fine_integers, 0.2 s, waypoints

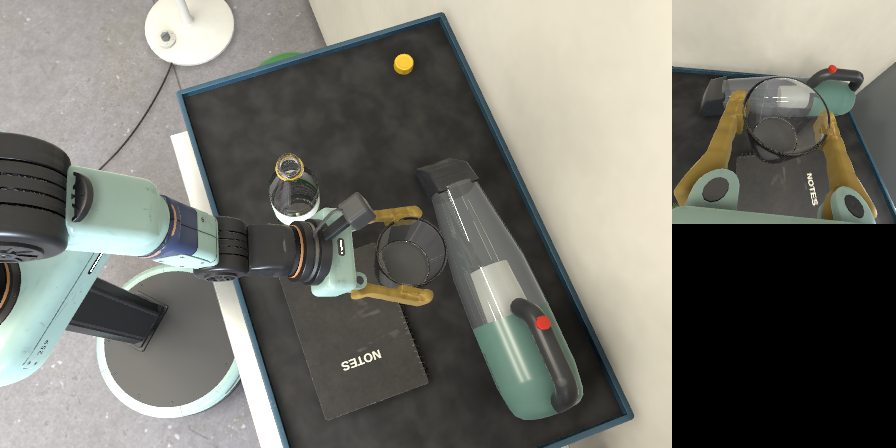R 471 248 1134, 77 46 -45, 51 -86 0, 81. Camera 449 81 1750, -11 25 -96, 90 43 1
47148,24786,113361,-23746,-6510,-14617,8132

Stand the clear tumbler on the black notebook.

46647,20493,110444,-24254,-5720,-14942,7200
